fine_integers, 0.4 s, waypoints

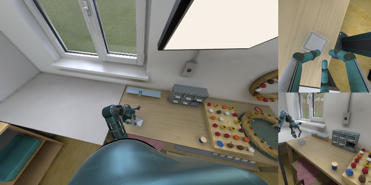R 370 -75 99, -25 -29 -93, -76 65 0, 28, tips 0 -22 153, 19 11 153, -20 11 153. Base. Camera 101 -25 772, 59 -21 -78, -33 -94 0
37028,-7505,9918,11566,-25269,2308,2810,0,-2221,15268,1910,1103,15287,-1973,1139,15270,0,0,0

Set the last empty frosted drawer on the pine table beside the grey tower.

36343,-7939,4827,11566,-25296,2246,2861,0,-2221,15273,1919,1104,15283,-1977,1153,15266,-17,1,2
